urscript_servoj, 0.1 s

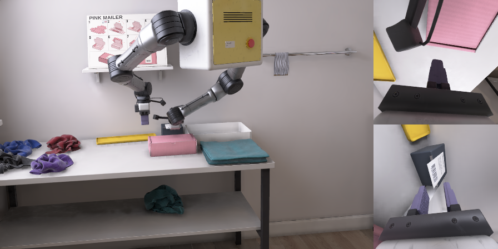R joints 42 21 -88 72 -17 -82 25, 579 -197 113, 76 -51 -41, 34 -23 91, 34. L joints 65 5 -98 58 74 -69 -65, 565 0 152, -1 0 -100, -84 54 0, 0. Torso joints 555. Base. Camera -1221 1207 591, 75 -63 -21, -64 -76 -3
servoj([0.7368, 0.3679, -1.5294, 1.2497, -0.3005, -1.4390, 0.4447]) # right
rq_move(162) # right
servoj([1.1384, 0.0913, -1.7110, 1.0109, 1.2876, -1.2018, -1.1381]) # left
rq_move(255) # left
set_torso([0.555])
set_base([0.000, 0.000, 0.0000])

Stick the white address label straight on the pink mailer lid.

servoj([0.7403, 0.3452, -1.5259, 1.1614, -0.3026, -1.3749, 0.4595]) # right
servoj([1.1389, 0.0914, -1.7106, 1.0100, 1.2878, -1.2018, -1.1389]) # left
